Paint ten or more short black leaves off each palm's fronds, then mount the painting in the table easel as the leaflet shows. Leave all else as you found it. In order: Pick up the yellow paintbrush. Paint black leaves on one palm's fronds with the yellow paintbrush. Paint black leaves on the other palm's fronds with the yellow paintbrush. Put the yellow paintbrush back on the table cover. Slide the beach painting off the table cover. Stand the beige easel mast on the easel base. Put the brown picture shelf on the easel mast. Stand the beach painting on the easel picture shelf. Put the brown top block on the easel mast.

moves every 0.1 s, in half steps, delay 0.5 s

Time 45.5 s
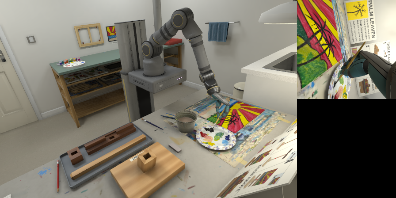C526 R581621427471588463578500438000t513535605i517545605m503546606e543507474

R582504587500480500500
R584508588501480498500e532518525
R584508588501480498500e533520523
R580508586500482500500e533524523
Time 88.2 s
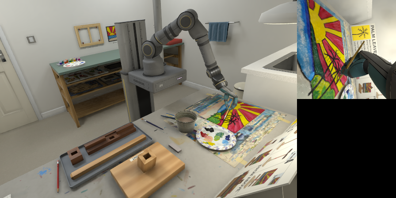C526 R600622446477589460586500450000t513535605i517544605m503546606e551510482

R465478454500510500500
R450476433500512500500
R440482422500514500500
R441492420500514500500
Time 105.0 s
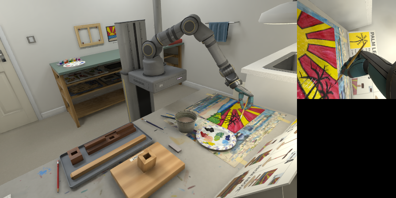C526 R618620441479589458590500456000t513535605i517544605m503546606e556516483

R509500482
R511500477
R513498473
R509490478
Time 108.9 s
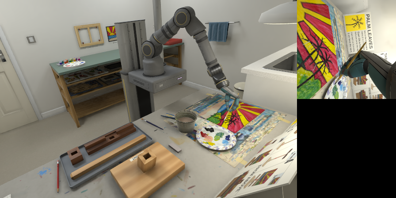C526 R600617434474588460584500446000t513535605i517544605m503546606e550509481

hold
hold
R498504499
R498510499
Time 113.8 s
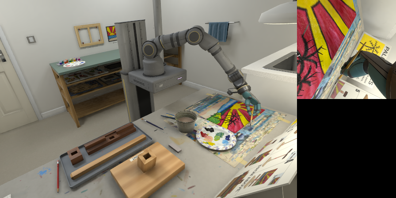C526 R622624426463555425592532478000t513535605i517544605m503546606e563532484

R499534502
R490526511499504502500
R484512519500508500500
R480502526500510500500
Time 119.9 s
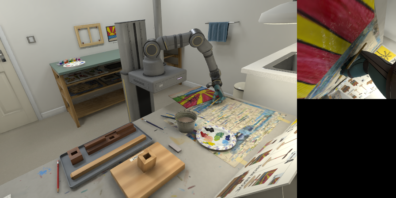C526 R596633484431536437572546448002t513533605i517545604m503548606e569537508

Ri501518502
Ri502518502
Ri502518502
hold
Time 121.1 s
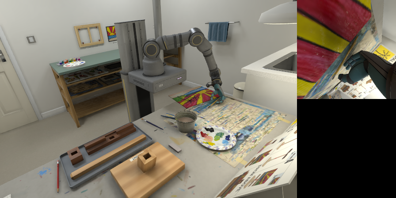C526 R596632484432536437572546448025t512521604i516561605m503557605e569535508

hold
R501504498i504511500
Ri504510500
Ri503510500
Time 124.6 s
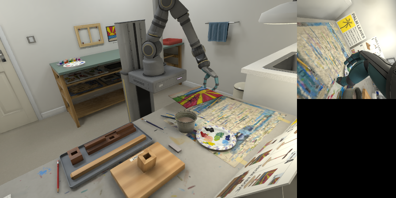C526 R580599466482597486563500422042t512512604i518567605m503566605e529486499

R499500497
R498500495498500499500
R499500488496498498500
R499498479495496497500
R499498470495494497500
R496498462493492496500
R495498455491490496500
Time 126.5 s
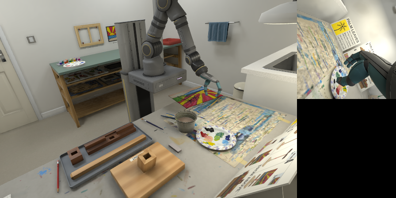C526 R574599442496596472576485437042t512512604i518567605m503566605e527487490

R396500444510504485500e453506468
R391502460513506487500e452504472
R387508476518506486500e450504475
R385510490521508488500
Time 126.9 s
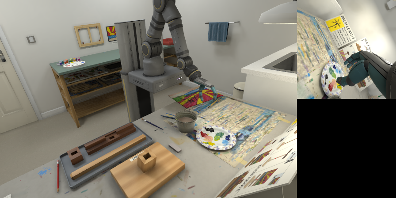C526 R563599429503596472575479437042t512512604i518567605m503566605e522488484

R385512503525508490500
R387512516526508493500
R391512527528508494500
R400512536528508494500e453502495
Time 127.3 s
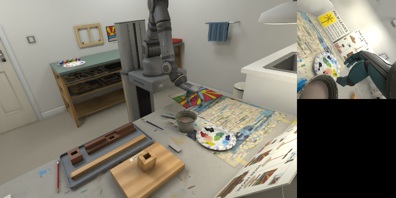C526 R544600421512597479570477433042t512512604i518567605m503566605e513489478

R410512538527508495500e454502498
R421510539527508495500e460502500
R432510538523508498500e470502503
R447506534519506498500e476502504
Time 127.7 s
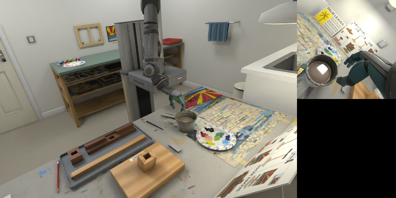C526 R523602423517598494566484426042t512512604i518567605m503566605e505489476

R462504528514506498500e483500503
R475502519512504499500e487502503
R487502509
hold
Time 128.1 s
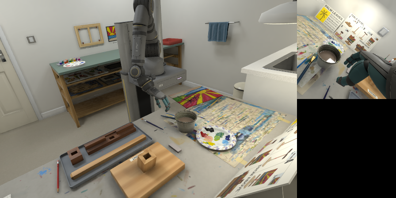C526 R508604431520598509561494421042t512512604i518567605m503566605e497490476

hold
hold
hold
hold
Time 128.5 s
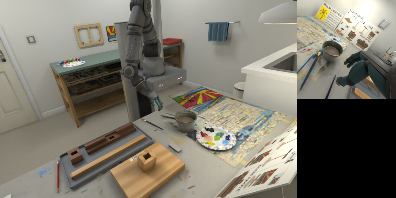C526 R502604435521597515559500419042t512512604i518567605m503566605e495490476

R503500499
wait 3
B500499500
B501493500
B502482500
B503468499
B504456499
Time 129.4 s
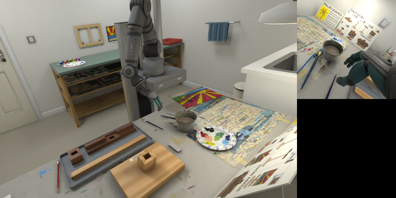C526 R503604435521597515559500419042t512512604i518567605m503566605e495490476

B506447499
B507440499
B507434499
B507432499
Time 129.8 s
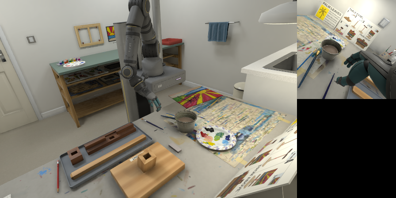C526 R498604431521597515559500419042t512512604i518567605m503566605e490490472

B507433499
B507436499
R502500501 B507441499
B506449499
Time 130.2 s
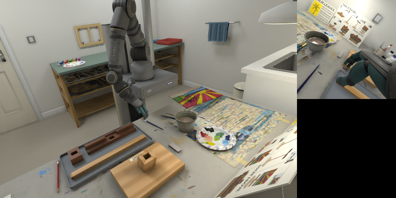C526 R480604415521597515559500419042t512512604i518567605m503566605e472490456

B504460500
B503472500
B502484500
hold
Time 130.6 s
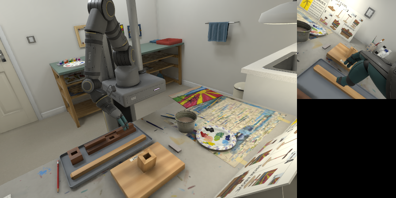C526 R459605397521597515558500419042t512512604i518567605m503566605e452490438

hold
hold
hold
hold
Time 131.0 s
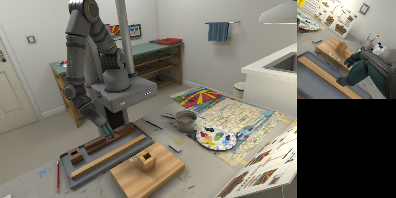C526 R449605388521597515558500419042t512512604i518567605m503566605e442490429

hold
hold
R501514498
R499530497
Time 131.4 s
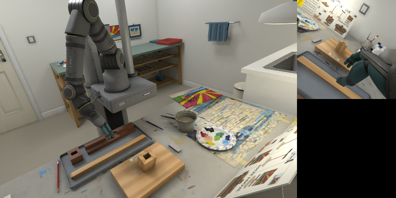C526 R450605388521597515558500419042t512512604i518567605m503566605e442490429

R497550496
R497562496
R497572496
R497574496
R496568498
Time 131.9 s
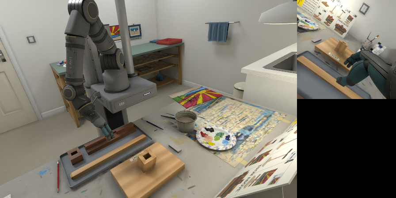C526 R450607388521597515558500419042t512512604i518567605m503566605e441491427

R498560499
R498548499
R501540498
R502532501
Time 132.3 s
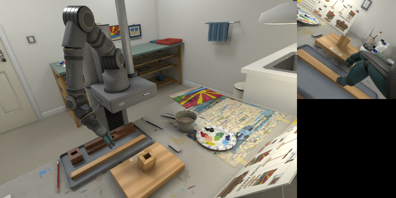C526 R449619387521597515558500419042t512512604i518567605m503566605e438500417

R502526501
R500516500
hold
hold
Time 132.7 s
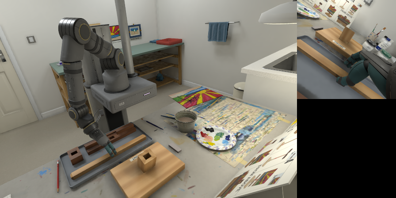C526 R449629387521597515558500419042t512512604i518567605m503566605e435508411

hold
Rt500502500i500498500m500498500
Rt500505500i500495500m500495500
hold
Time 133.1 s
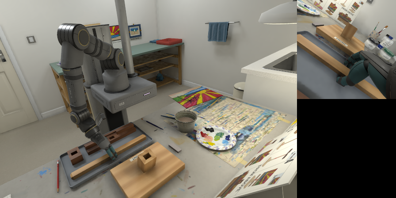C526 R449632387521597515558500419042t512512604i518567605m503566605e434511409

Rt500504500i500496500m500495500
Rt500504500i500496500m500495500
Ri500496500m500495500
Rt500503500i500496500m500495500
Rt500504500i500496500m500495500
Ri500496500m500495500
Rt500504500i500496500m500495500
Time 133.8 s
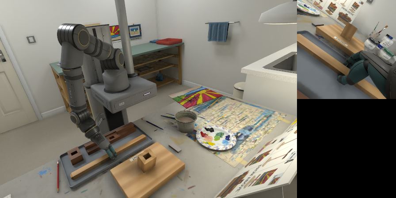C526 R449632387521597515558500419032t512517604i518562605m503561605e434511410

Rt500499500i500496500m501500500
Ri500496500
Rt500503500i500499500m500498500
Rt501509498i500498499m500496499
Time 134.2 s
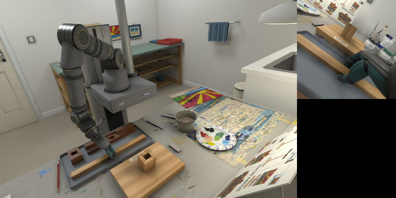C526 R449632387521597515558500419023t513520604i518557605m503555605e434511410

Rt501510498
Ri500497499m500496499
Ri500496499
hold
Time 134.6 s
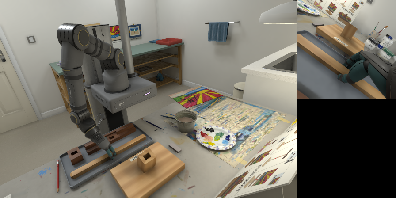C526 R449632387521597515558500419023t513519605i518554605m504555605e434511410

hold
R501488498
R503474499500498500500
R506456496496496500500
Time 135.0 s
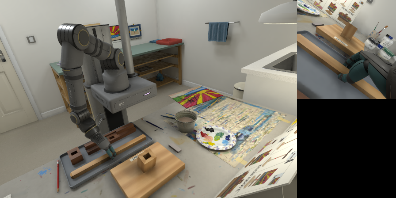C526 R449632387521597515558500419020t513521604i518554605m503554606e434511410

R512448494493492501500
R520438487483486503500
R528434483478478505500
R535430479471474504500
R536428475471470504500
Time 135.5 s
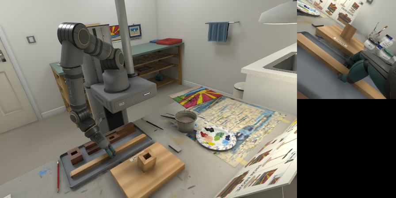C526 R449629387521597515559500419020t513521604i518554605m503554606e435508411

R538428476469470505500
R536426475469470505500
R538428476469470505500
R536428475471470506500t499507499m500495498
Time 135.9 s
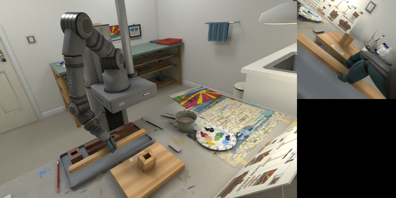C526 R452618385518598506566493425020t513521604i518554605m503554606e439499418

R538430476471472506500
R538432476469472505500
R536438475469470505500
R536442475469470505500
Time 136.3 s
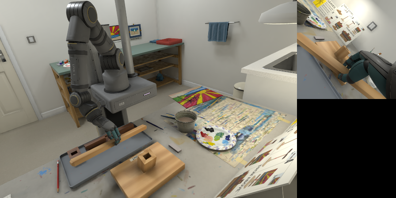C526 R459605380515598490579482442020t513521604i518554605m503554606e443491426

R537448474469470505500
R537450474469470505500
R535456473469470505500
R537458474469470505500
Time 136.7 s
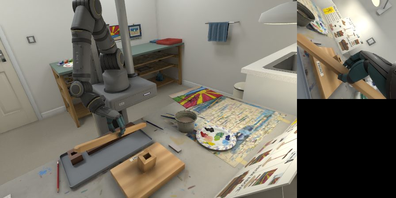C526 R466593375514596474589476461020t513521605i518554605m503553606e446487434

R537462474470472503500
R538462472469472505500
R535464473469470505500
R535464473469470505500
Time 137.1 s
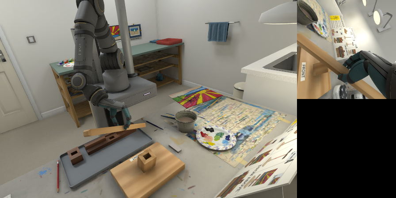C526 R472583370517590459595474483020t513520605i518553605m503553606e448485437

R535464473469470505500
R536464471469472505500
R536464471469472505500
R536462471469470505500
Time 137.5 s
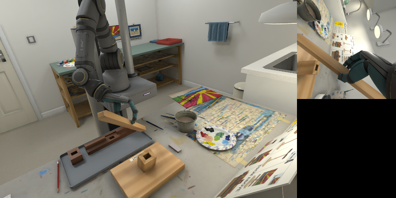C526 R479576365523581446597476506020t513520605i518553605m503553606e449485438

R535462473469470505500
R535464473469470505500
R535466473471472506500
R533470474471474504500
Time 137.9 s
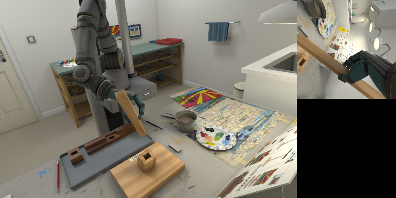C526 R486569360532571437594483528020t513520605i518553605m503553606e450485436

R524488483476478504500
R513510491483484503500
R504526500
R498530504
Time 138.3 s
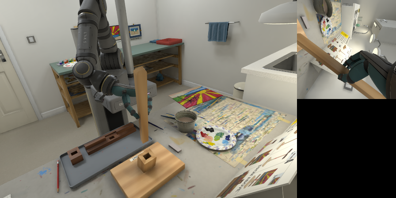C526 R493563355542559431588493547020t513521605i518553605m503553606e451486434

R496520503
R497510501500500500500
hold
hold
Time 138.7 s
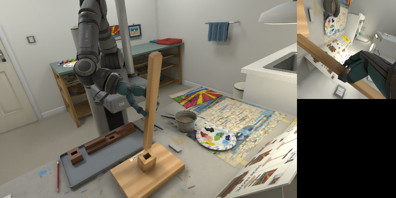C526 R497561352550550429581502559020t513521605i518553605m503553606e451488431

hold
R498508504
R497516507498500499500
R497522507
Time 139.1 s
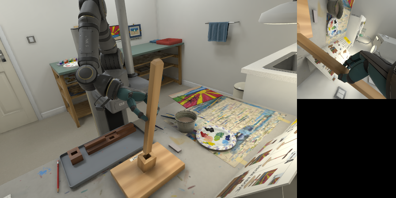C526 R497565352550550429581503559020t513521605i518553605m503553606e451489429

R497522505499502497500
R497522505
R496520505
R496518503
